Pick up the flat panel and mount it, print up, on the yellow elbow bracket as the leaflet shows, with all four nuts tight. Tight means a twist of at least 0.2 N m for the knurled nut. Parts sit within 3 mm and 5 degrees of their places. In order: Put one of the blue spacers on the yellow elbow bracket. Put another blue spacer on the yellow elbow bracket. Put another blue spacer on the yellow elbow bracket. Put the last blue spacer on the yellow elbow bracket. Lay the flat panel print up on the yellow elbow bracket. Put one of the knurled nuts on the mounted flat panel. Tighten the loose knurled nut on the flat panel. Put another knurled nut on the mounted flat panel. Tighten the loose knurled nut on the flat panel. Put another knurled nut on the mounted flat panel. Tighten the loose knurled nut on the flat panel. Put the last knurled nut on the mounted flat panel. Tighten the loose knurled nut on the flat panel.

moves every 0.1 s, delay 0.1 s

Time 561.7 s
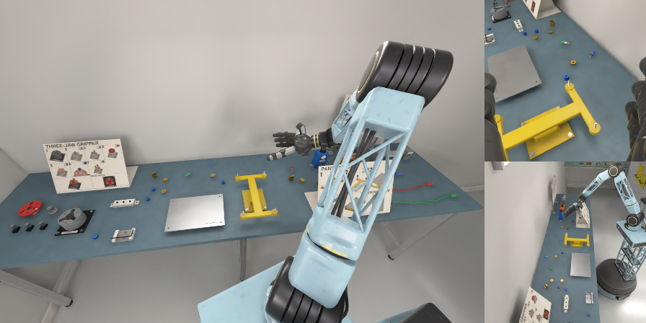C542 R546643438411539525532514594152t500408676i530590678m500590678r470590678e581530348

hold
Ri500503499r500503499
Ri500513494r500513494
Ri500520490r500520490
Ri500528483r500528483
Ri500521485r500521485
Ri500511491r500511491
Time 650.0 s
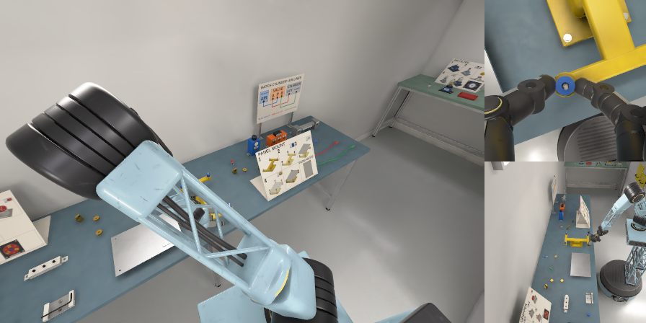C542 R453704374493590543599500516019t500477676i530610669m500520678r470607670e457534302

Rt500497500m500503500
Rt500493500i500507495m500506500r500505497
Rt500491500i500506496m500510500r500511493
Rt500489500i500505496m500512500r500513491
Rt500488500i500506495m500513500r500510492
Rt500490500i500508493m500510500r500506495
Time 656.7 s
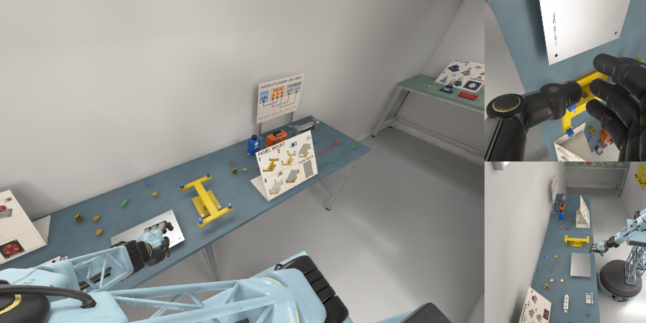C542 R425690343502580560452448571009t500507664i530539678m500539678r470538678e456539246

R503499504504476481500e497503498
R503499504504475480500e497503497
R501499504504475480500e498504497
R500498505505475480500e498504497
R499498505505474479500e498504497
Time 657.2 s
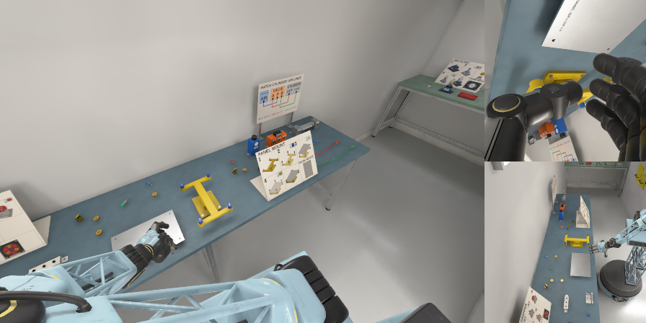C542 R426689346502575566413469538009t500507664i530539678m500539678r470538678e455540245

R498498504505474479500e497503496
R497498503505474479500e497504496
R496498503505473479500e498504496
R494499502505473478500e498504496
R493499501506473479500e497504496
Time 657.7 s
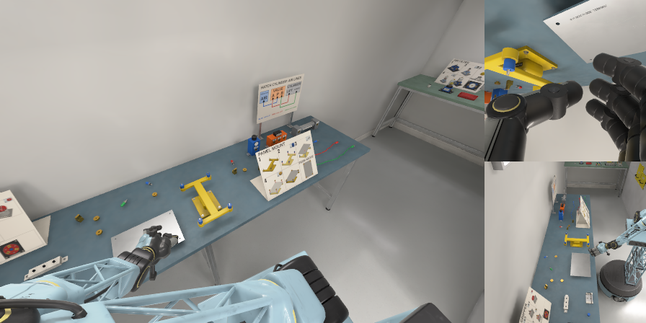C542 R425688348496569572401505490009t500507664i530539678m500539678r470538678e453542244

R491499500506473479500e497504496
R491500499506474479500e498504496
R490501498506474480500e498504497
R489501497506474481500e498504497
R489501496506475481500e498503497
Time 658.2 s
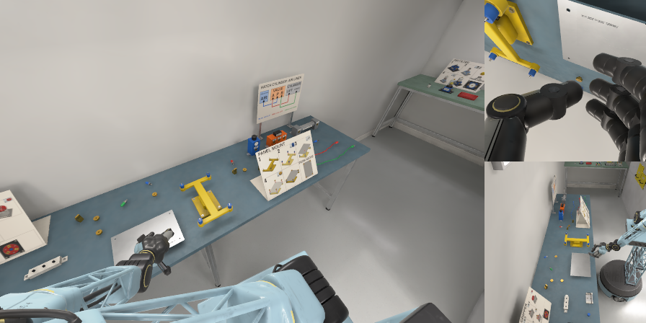C542 R420688347487565575421540453009t500507664i530539678m500539678r470538678e452543243

R490502494506476482500e498503498
R490503493506476483500
R490503493506477484500
R490504493505478485500
R490504492505480485500
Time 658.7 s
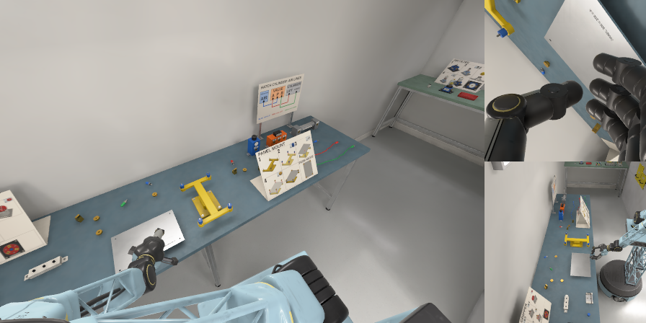C542 R413690344474562574469567433009t500507664i530539678m500539678r470538678e451545241

R491504492505481486500
R491504491505482488500
R492504492504483489500
R493504493504484490500
R494504493503486491500
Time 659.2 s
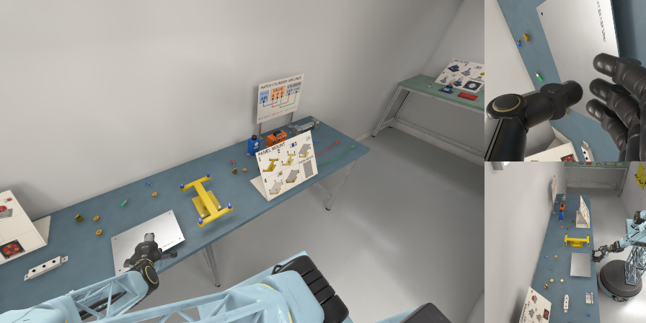C542 R408692340466563570508576435009t500507664i530539678m500539678r470538678e450546240

R495504493503488493500
R496503494503489494500
R497503494502491494500
R498502495501493495500e501501497
R498501497501495497500e500502497
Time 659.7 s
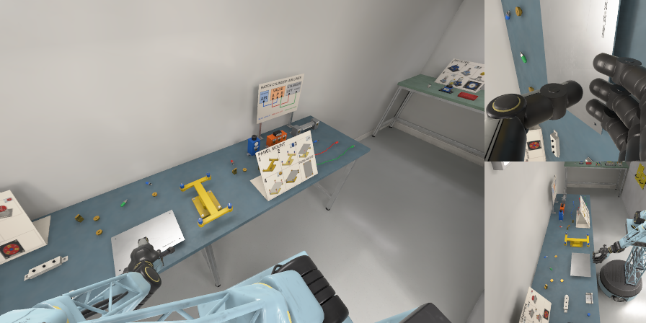C542 R406694336461564566530577443009t500507664i530539678m500539678r470538678e450547240

R499501498501496498500
hold
hold
hold
hold
hold
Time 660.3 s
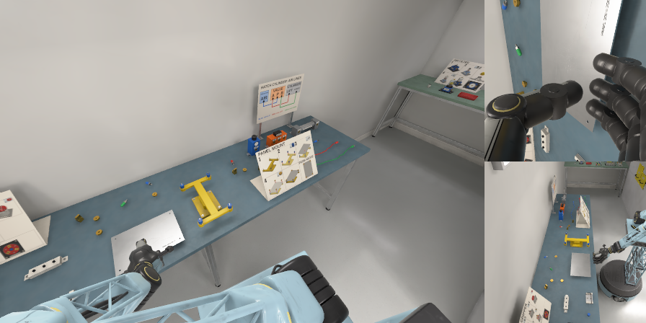C542 R405694336459564565535576446009t500507664i530539678m500539678r470538678e450547240

R500514501
R498528503
R497534505e474531506
R497530504
R500518502
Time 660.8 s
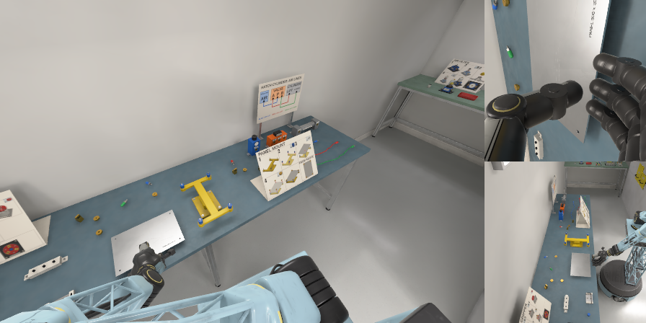C542 R405705337459564565534577446009t500507664i530539678m500539678r470538678e443555241

hold
hold
hold
hold
hold
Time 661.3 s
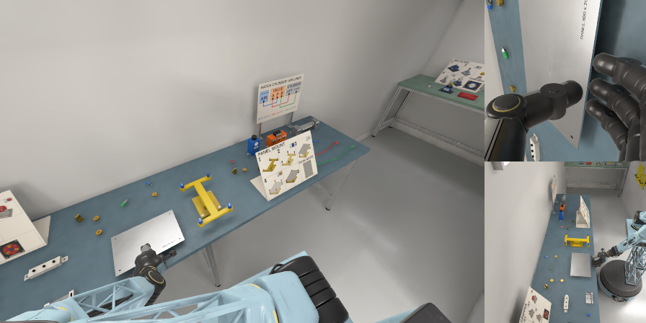C542 R404708337459564565534577446009t500507664i530539678m500539678r470538678e440559243

R496506502
R492512504
R491515504500501500500
R494514503
R497512502
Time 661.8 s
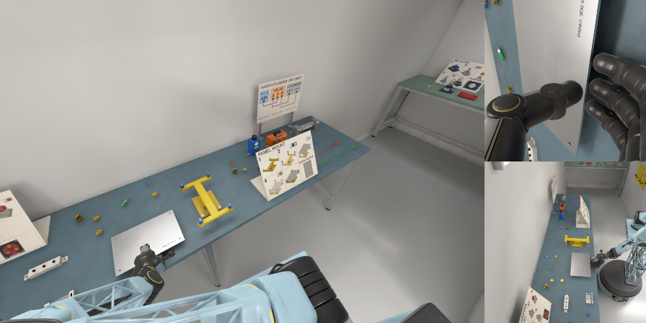C542 R401713339460564565534577445009t500507664i530539678m500539678r470538678e436565244

R498511503
R499507502
Rm500501501r500502501
Ri500502501m500503501r500504501
Ri500504501m500505502r500507502
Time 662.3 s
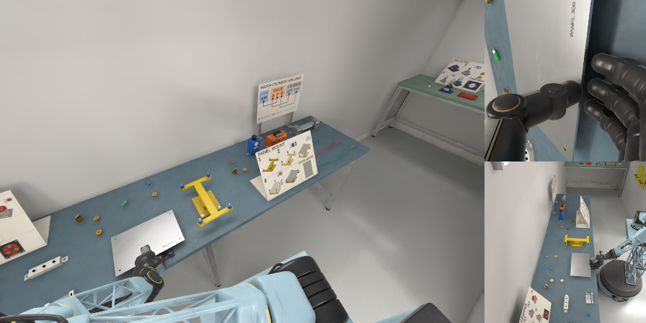C542 R400716339460565565534576445007t500507664i530537678m500537678r470536678e434566246

R499502501i500505502m500507502r500508501e499507494
R497500504502500501500i500506501m500507501r500509501e498508492
R495497507504500503500m500507500r500509500e497511492
R493497511507500505500e494518488
R493497513509500505500i500496498m500495498r500494499e493525484
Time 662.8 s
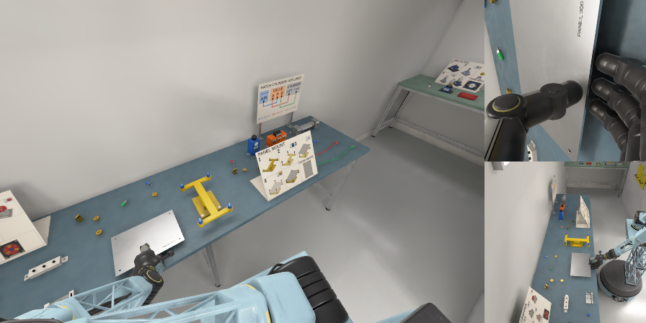C542 R399714342458561567532579448013t500507664i530543679m500543679r470544679e433569243

R492497514510500505500i500495499m500491498r500489498e492527484
R490497516510500505500m500491498r500487498e492527488
R489497518507500504500m500496500r500495499e492519498
R489497520e493511507
R488498522m500500501r500501501e493506514
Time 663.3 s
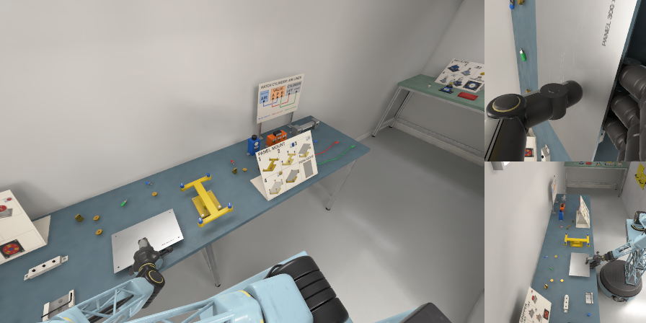C542 R394713349454550574527587458007t500507664i530538678m500537678r470536677e430578240

R487499522m500501501r500503501
R487499521501500501500i500501500m500502501r500504501
R487500521m500504501
R487502523i500501500m500505501r500501500
R488504522m500505501r500499500e492512513
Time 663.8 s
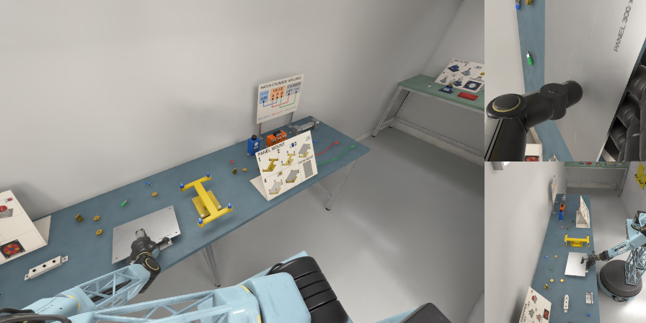C542 R387712361454550574526587458007t500507664i530539678m500537679r470540679e427579250

R493503513m500507500
R498500504i500499500r500499499
Ri500498500m500503498
R500501500i500497500m500502498
Rm500500499r500501500
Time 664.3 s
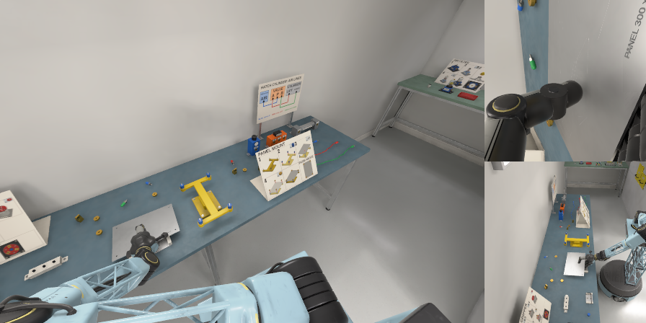C542 R385713364454549574526587458009t500507664i530539678m500540677r470538678e425581252

Rt500513488i500501500m500502500r500493500
Rt500514487i500490500m500500502
Rt500512489m500498502
Rt500506494m500496502r500491500
Rt500505495m500498502r500491500
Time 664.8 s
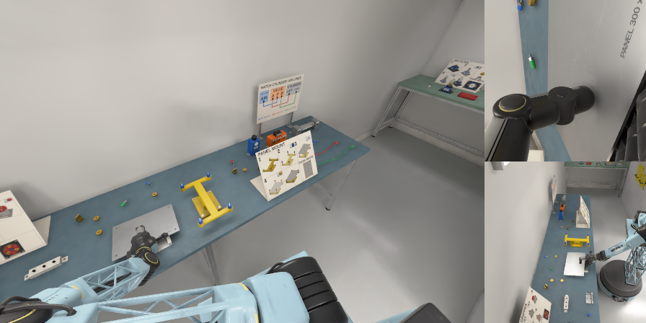C542 R385713364454549574526587458000t500518654i530534679m500537679r470534678e425581251

Rt500509487m500500501
Rt500510490m500502499r500488498
R500501500500500500500m500503498r500486497
Rm500505498
hold
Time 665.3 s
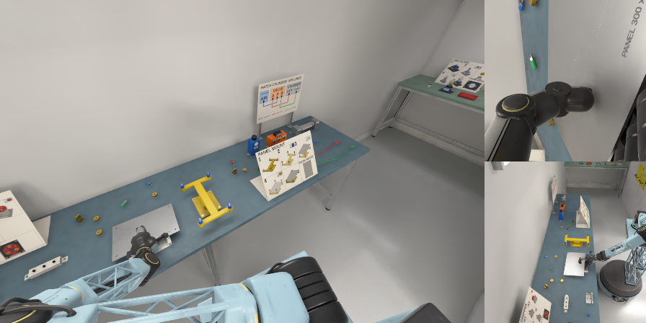C542 R385713364454548574525588459000t500517652i530535679m500538678r470534679e425582251

Rt500503495m500501500r500496498
Rm500500501r500494498
Rm500500502r500493497
Rt500505494m500513501r500491497
Rt500507492m500512501r500489497
R500500500t500509491m500511500r500487497
Rt500509491m500510499
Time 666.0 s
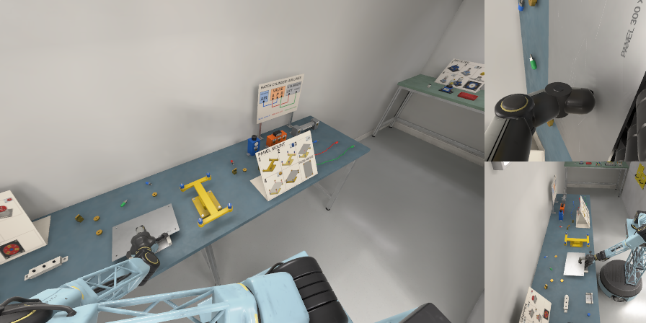C542 R385713364454549574526587459000t500517649i530534679m500540679r470533678e425582251

hold
Rm500509499
hold
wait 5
R501495498503500502500
R501489498505500503500
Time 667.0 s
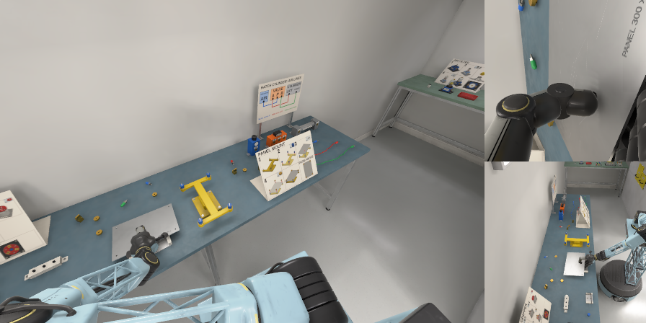C542 R385712364454548575525588460000t500519646i530536679m500542677r470535679e426582250

R502481497506500504500t500501496m500510500r500495499
R502475498507500505500t500499498m500509500r500490498
R502471498507500504500t500498499m500503500r500486497e508497480
R502470498506500503500t500500497r500486497e509494482
R501464498505500503500t500504494m500498500e512484486
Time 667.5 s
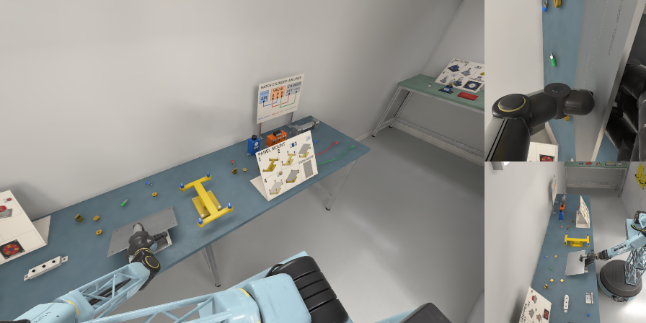C542 R386702363451538579521592468014t500515648i530541680m500553677r470540680e428580244

R501460499504500503500t500509491e514476490
R501463499e514479492
R501470500502500502500
R501483500502500501500
R500493500
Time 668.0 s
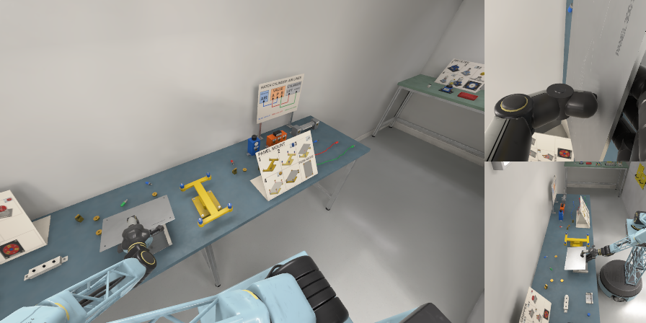C542 R386684362450534580518594471009t500519644i530540680m500551677r470538679e435568240

hold
hold
R507499504502505501500
R514499508503510501500
R519499512503515501500
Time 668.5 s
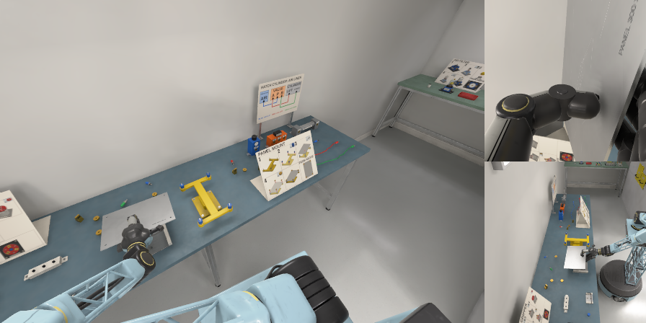C542 R389685364455532584515595472007t500520643i530540680m500551677r470539679e435571237

R522499514504518501500
R523498515505519502500e496531478
R520498514505518501500e495520492
R520498515504518501500e493506511
R522498518504520501500e491494528
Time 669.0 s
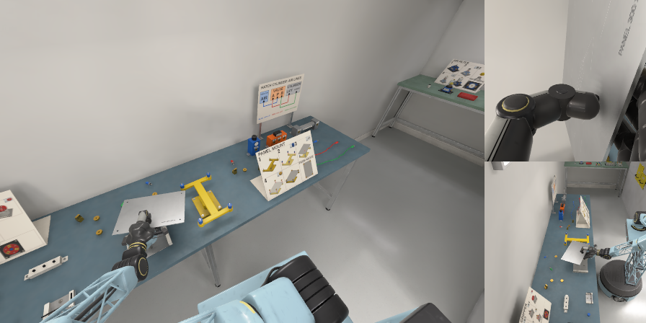C542 R400684372483526595506596474008t500520643i530540680m500551677r470539679e433580232

R526496522505523501500e488493539
R529494525506526500500e487496544
R531492528506527499500
R532491530504528499500
R533489532502528499500
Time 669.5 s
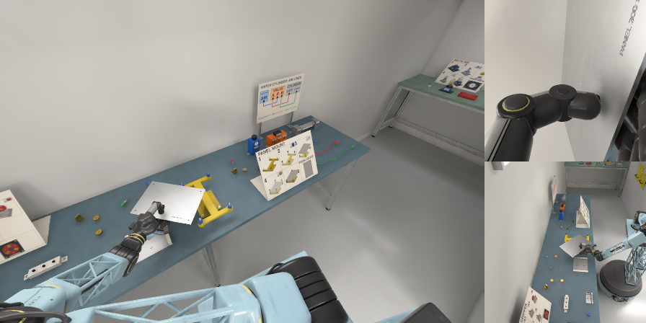C542 R415681385525519595496598481007t500521642i530540680m500551677r470539679e427577254

R534488534501528500500
R534490535501528500500
R534494535501527500500
R533498535501526500500
R532503532501524500500
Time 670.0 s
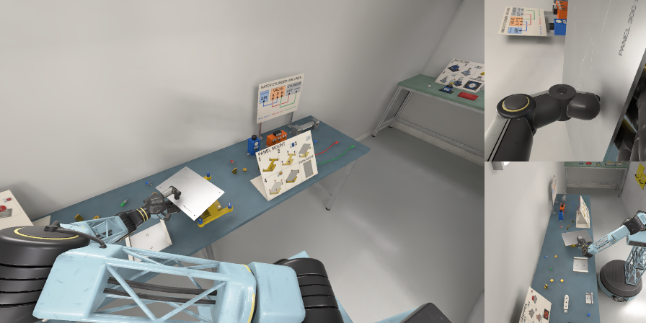C542 R432678400563519575489598484008t500520642i530540680m500551677r470539679e424577278

R528511527501520499500
R521517520501515499500
R511519512501508499500
R505515505501503500500
R502508501501501499500
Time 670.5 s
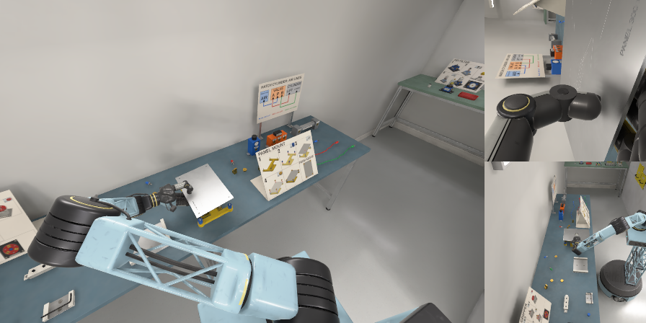C542 R443686410581519556485598488007t500521642i530540680m500551677r470539679e422587300

hold
hold
R501498500
hold
hold
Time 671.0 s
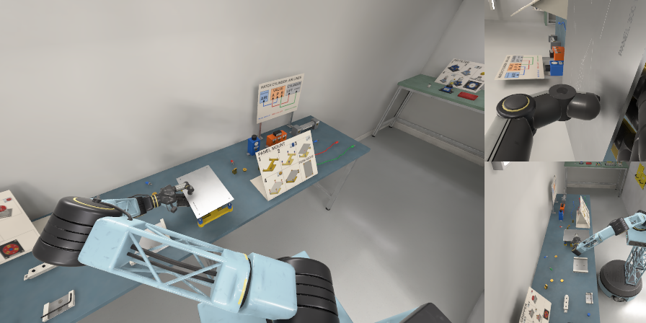C542 R443687410581519555485598489008t500520642i530540680m500551677r470539679e422590301

R501498499500500499500
hold
R501498500
hold
hold
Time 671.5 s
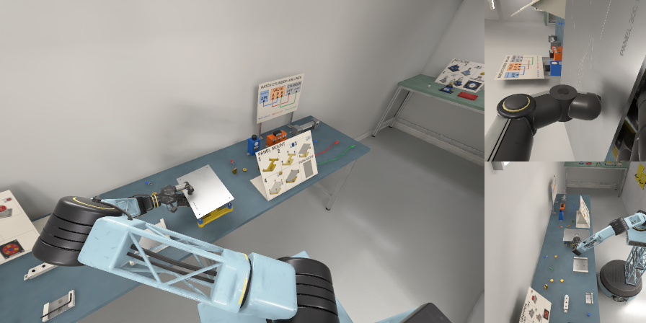C542 R443687410581519555485598488006t500521642i530540680m500551677r470539679e422589301

R500506497
R500512495500501500500
R500514495
R501511498500501500500
R501509499
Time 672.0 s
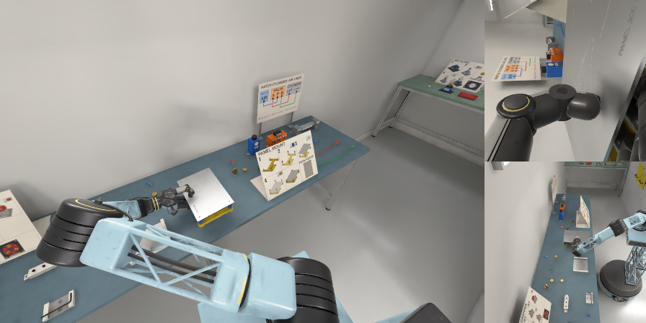C542 R443692409582519554485598488008t500520642i530540680m500551677r470539679e421593302

R500507500
R500504499
Rt500502495
Rt500503494
Rt500505493r500487497
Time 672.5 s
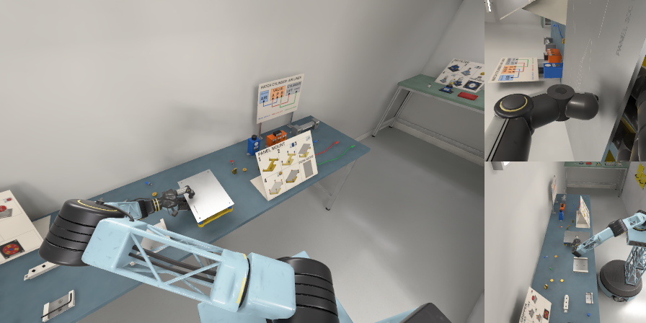C542 R443694409582520554484598488010t500518641i530538680m500551677r470537679e421593303

R500502499501500499500t500507491
R499500498501500498500t500510488r500487497
R499499498502500496500t500512486
R498499498
Rt500499499
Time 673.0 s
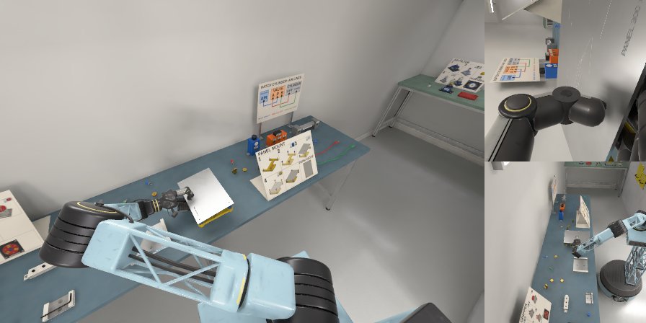C542 R443694408582517554486599490002t500526631i530538680m500551677r470537679e420595302

Rt500493503
R500498499t500493503
R501499499t500493502
Rt500493502r500488497
R502499500t500496502r500487497
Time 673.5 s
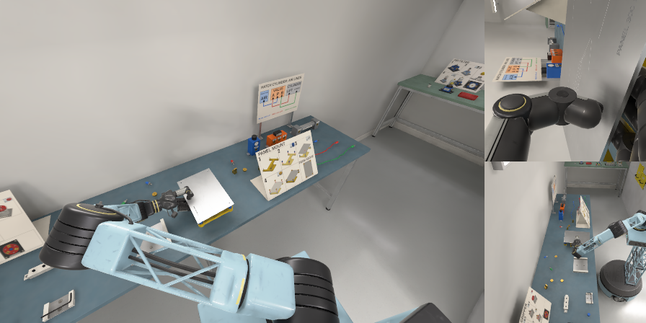C542 R443694408582517554486599490010t500518632i530538680m500551677r470535679e420596302

R501498501
hold
R500499501
R500500500
R500501499
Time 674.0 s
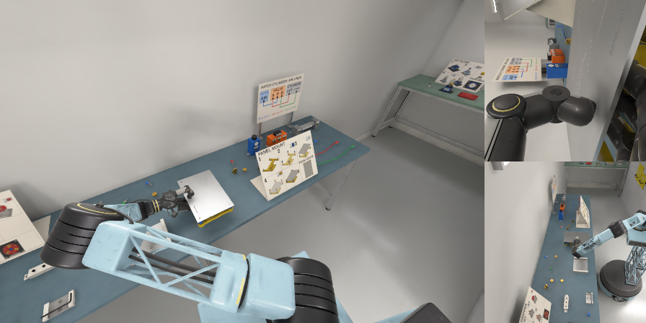C542 R443694408582517554487599490015t500513635i530537680m500551677r470534679e420596302

R500501499
R500502499
hold
hold
hold
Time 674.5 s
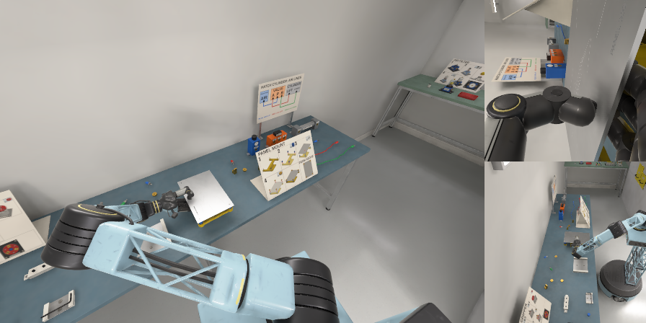C542 R443695408582517554487599490014t500514634i530537680m500551677r470534679e420597302

R501499500
R501500500
R501501500
R500501500
hold
hold
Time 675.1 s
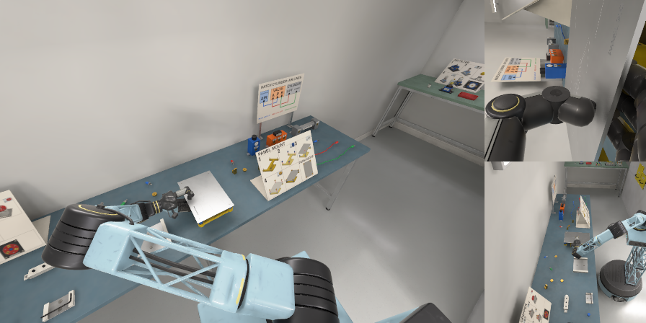C542 R443696408582517554487599490015t500513635i530535680m500551677r470534678e420597302

hold
R500498499503500497500
R500498499504500494500
R499499498503500495500
hold
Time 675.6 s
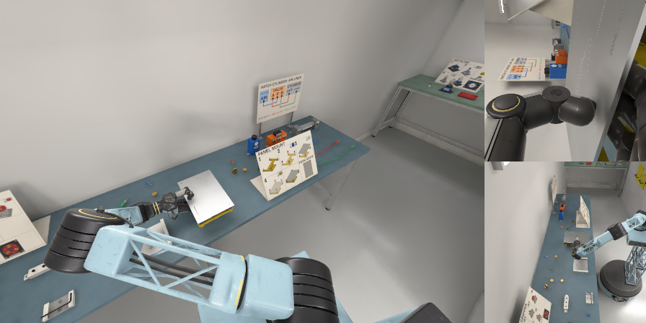C542 R443696408583511555491599493014t500514634i530537680m500551677r470534679e419601301

R501498499501500499500
R501499499
R502499499
R503499500
hold
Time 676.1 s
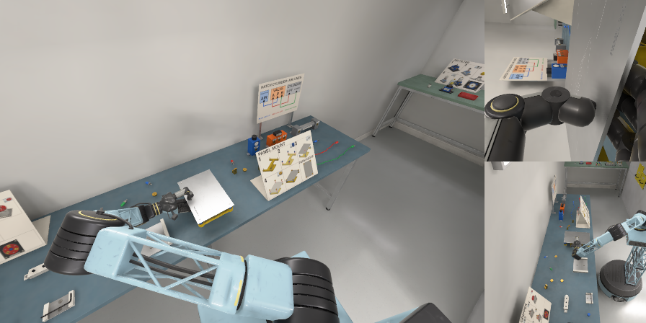C542 R443696407583511555491599493015t500513634i530537680m500551677r470534678e419601301

R502499501
hold
R501499502
R500499502
hold
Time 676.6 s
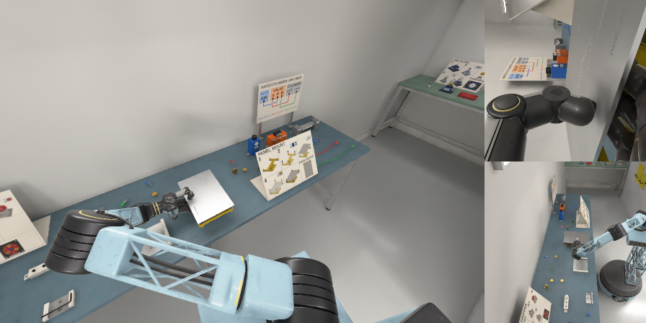C542 R443696408583511555491599493014t500513634i530537680m500551677r470534678e419601301

R500499500
R499499500
hold
R500498499
hold
R501499499501500499500
